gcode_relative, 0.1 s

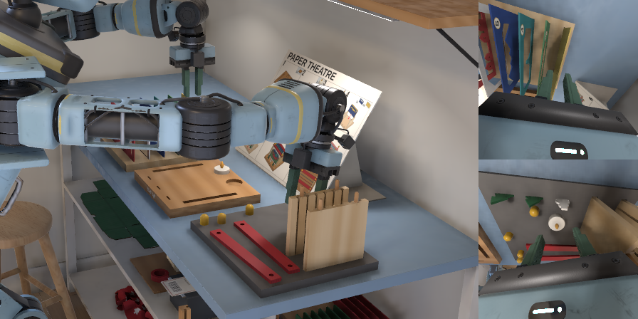R 620 -317 866, -20 -8 -98, 40 -91 0, 56. L 590 291 932, 1 0 -100, 100 7 1, 22. Base. Camera -74 -1633 1535, 36 86 -36, 93 -37 3

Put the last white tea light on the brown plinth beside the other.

T1 G91 G1 X-0.2 Y0.6 Z-3.1
